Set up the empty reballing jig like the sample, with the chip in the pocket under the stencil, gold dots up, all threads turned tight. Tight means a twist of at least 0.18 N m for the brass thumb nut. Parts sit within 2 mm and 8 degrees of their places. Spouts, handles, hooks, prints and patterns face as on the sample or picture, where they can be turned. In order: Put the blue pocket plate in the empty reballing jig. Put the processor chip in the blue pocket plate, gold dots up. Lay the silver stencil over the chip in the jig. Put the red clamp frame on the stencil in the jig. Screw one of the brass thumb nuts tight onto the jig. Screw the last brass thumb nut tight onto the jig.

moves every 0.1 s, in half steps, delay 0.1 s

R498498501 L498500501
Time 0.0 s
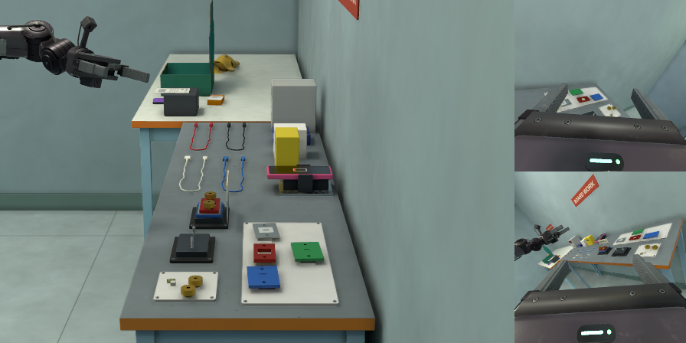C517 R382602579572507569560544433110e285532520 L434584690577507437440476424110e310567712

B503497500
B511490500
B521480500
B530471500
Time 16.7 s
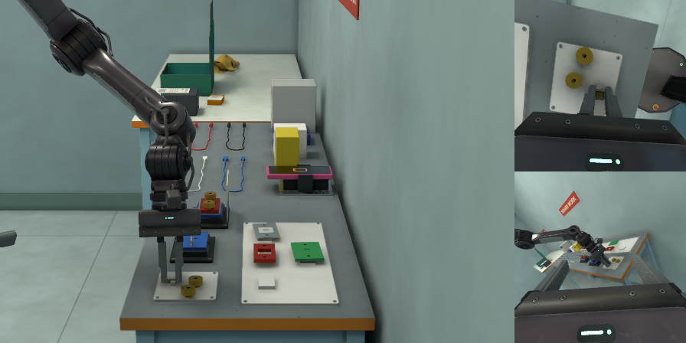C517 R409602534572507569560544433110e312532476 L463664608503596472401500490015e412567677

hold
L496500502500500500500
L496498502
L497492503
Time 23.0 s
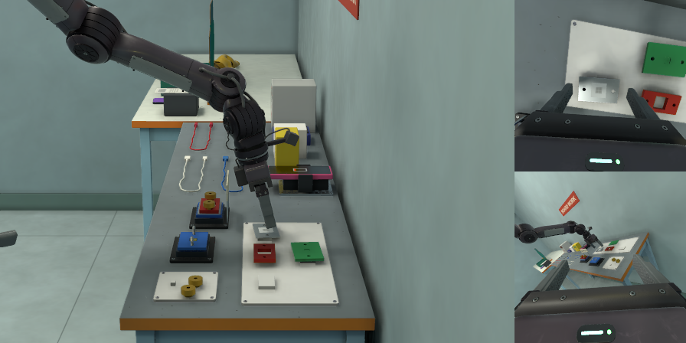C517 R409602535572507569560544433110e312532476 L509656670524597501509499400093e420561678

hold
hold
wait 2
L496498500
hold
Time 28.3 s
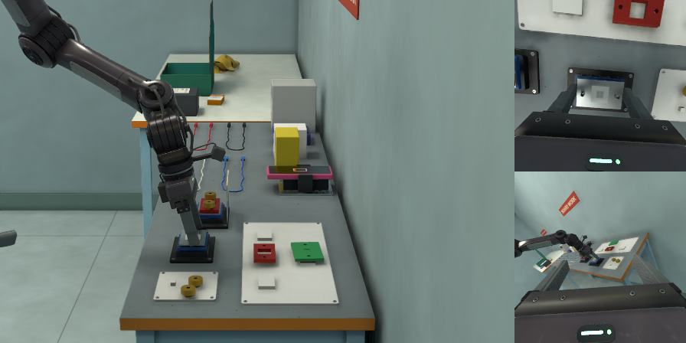C517 R409602534572507569560544433110e312532476 L471659650524597500500500400080e392566692

hold
L500500500500500500512
hold
L498500501
hold
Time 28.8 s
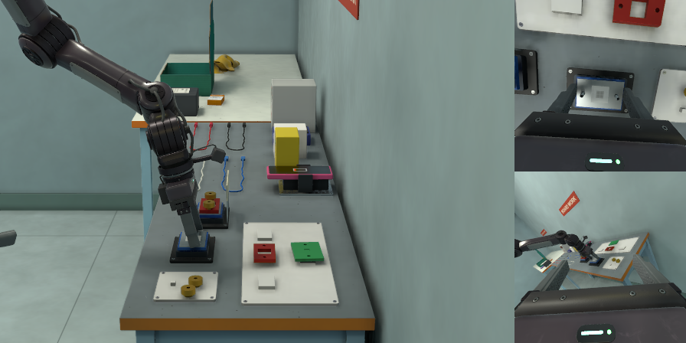C517 R409602534572507569560544433110e312532476 L471659650524597500500500400080e393566692

hold
hold
L498496501
L501482502
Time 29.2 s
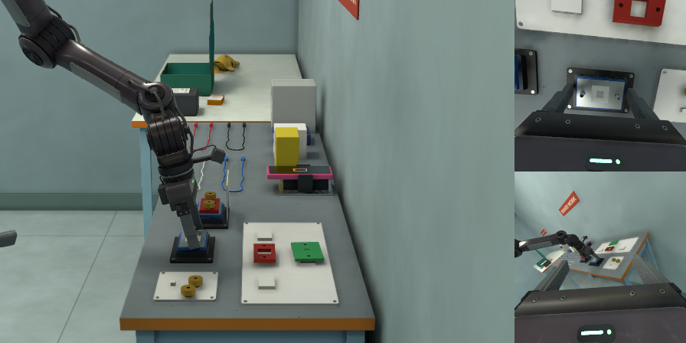C517 R409602534572507569560544433110e312532476 L471659650524597500500500400092e393566692

L508468499
L530466489501500497500
L553476481500500496500
L572486474499500494500e542514462
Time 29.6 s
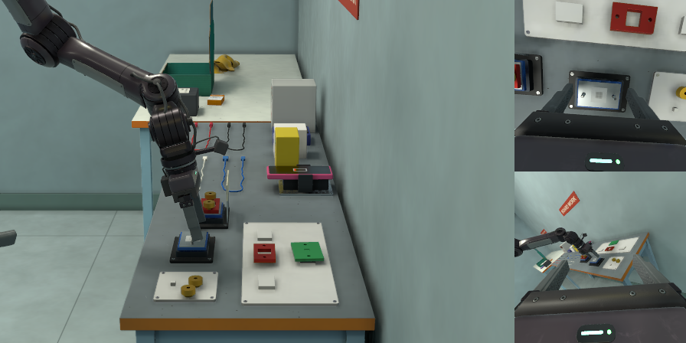C517 R409602535572507569560544433110e312532476 L476653648526597500500500400092e396566690

L583494470500500491500e549514452
L584498467500500491500e555508451
L583496470500500491500e558502452
L572498474e552498455
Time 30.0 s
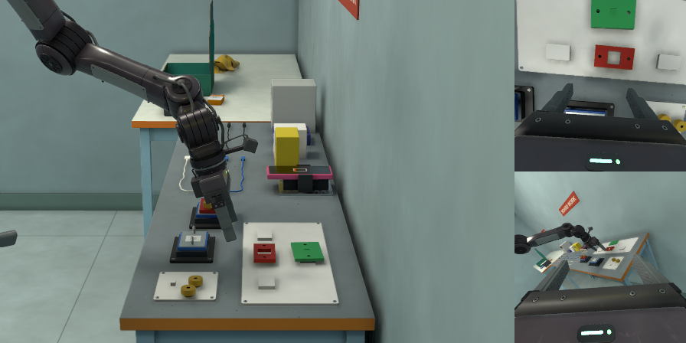C517 R409602534572507569560544433110e312532476 L494652642531595500500500400092e408568680

L557502481499502494500e544496461
L538508487e531496471
L521510493e521498478
L507506497
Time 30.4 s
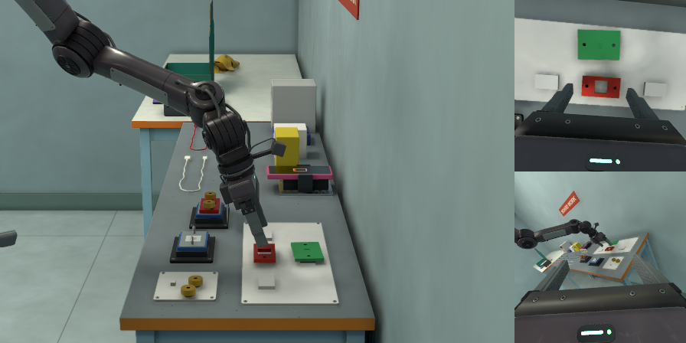C517 R409602534572507569560544433110e312532476 L506654638534594500499500400092e415567673

hold
hold
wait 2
L499500503
hold
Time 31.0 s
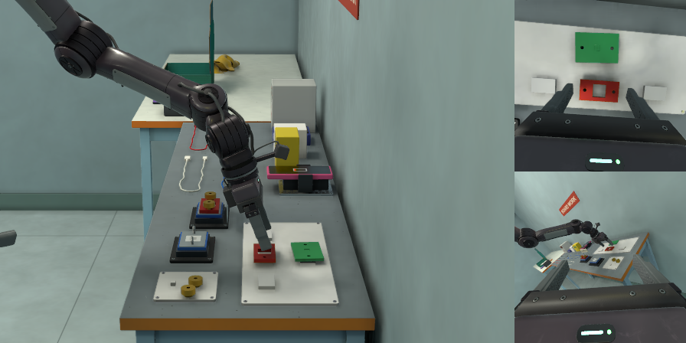C517 R409602534572507569560544433110e312532476 L506654637534594500499500400092e415567673

hold
hold
L498512501500498500500
L498522501
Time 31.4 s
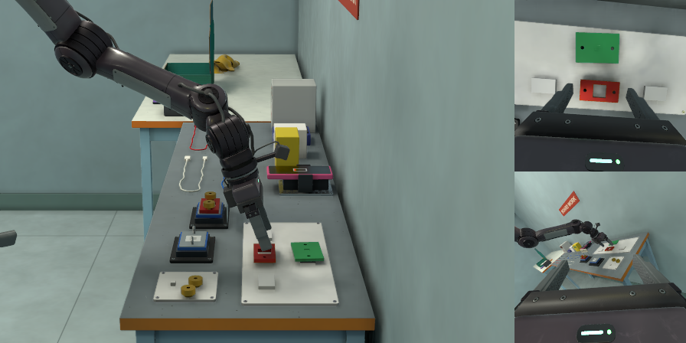C517 R409602534572507569560544433110e312532476 L507655637534594500500500400092e415567673

L498526501
L498524501
L498518501
L498510501
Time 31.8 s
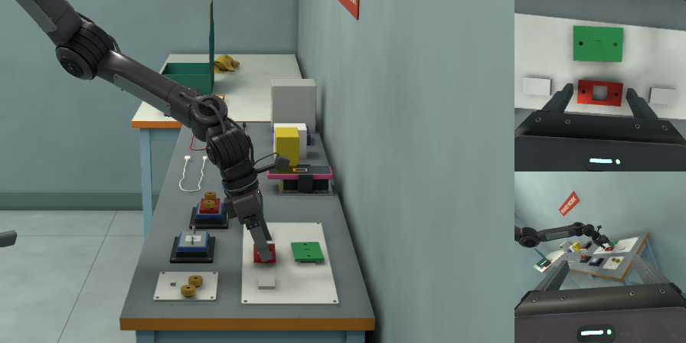C517 R409602534572507569560544433110e312532476 L507661637534594500500500400092e416568670

L496504502
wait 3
L498498501500500500492
hold
hold
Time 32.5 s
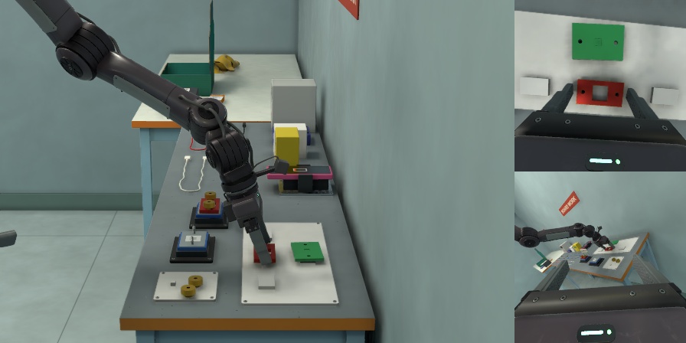C517 R409602534572507569560544433110e312532476 L506662637534594500500500400092e416568670

hold
L498498501500500500492
L498498501500500500492
L498500501500500500492
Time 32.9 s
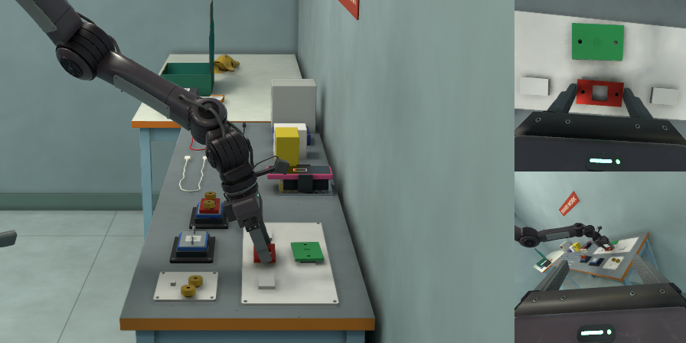C517 R409602534572507569560544433110e312532476 L506662637534594500500500400078e416568670

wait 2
L499500503500500500492
L499496503
L497488503
L487480506
L472474510
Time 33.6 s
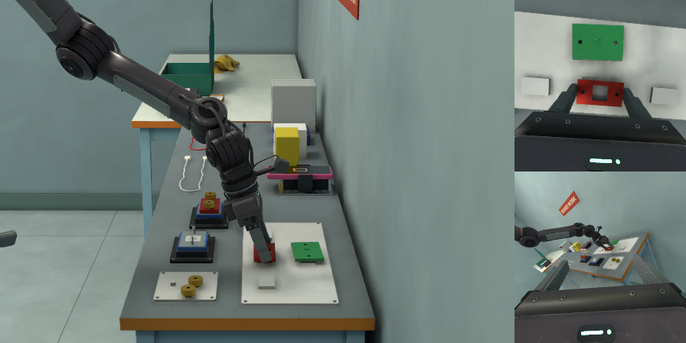C517 R409602534572507569560544433110e312532476 L506661637534594500500500400078e416568670

L450474516
L432478524
L421480529498500501500e438500556
L415478531
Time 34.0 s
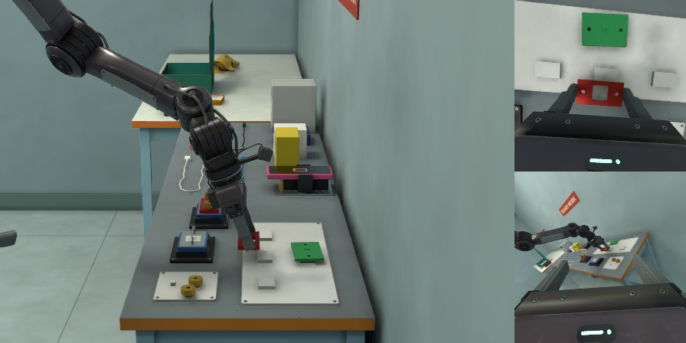C517 R409602534572507569560544433110e312532476 L496656641534594501500500400078e408568680

L415480529
L420482527
L434488523
L449498518
